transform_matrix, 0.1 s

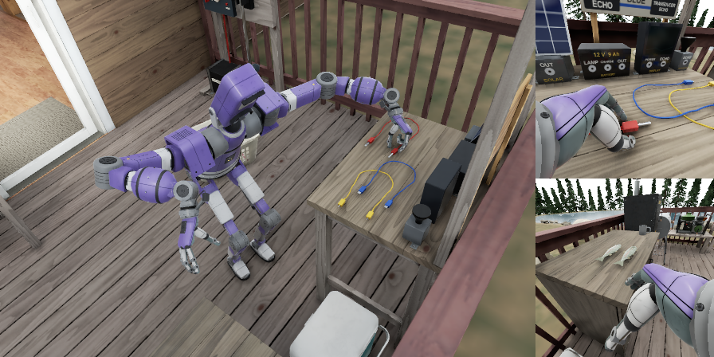R 481 -381 155, 54 20 -82, 34 -94 0, 96, tips 15 -12 123, 21 106 124, 4 106 125, -13 107 122. L 482 573 20, 11 -56 -82, -98 -20 0, 20, tips 15 -22 124, 15 -71 126, 6 -44 75, -10 -40 66. Base. Camera 1241 -599 1256, -58 38 -72, 62 78 -10
right matrix: 0.768 0.343 0.540 0.481 0.282 -0.939 0.195 -0.381 0.575 0.002 -0.818 0.155; gripper: 0.096; thumb: 0.015 -0.012 0.123; index: 0.021 0.106 0.124; middle: 0.004 0.106 0.125; ring: -0.013 0.107 0.122
left matrix: 0.169 -0.979 0.115 0.482 -0.801 -0.204 -0.563 0.573 0.574 0.003 -0.819 0.020; gripper: 0.020; thumb: 0.015 -0.022 0.124; index: 0.015 -0.071 0.126; middle: 0.006 -0.044 0.075; ring: -0.010 -0.040 0.066
base: 0.000 0.000 0.000

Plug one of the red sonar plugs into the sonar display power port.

left matrix: 0.169 -0.979 0.115 0.482 -0.801 -0.204 -0.563 0.573 0.574 0.003 -0.819 0.017; gripper: 0.019; middle: 0.006 -0.043 0.075
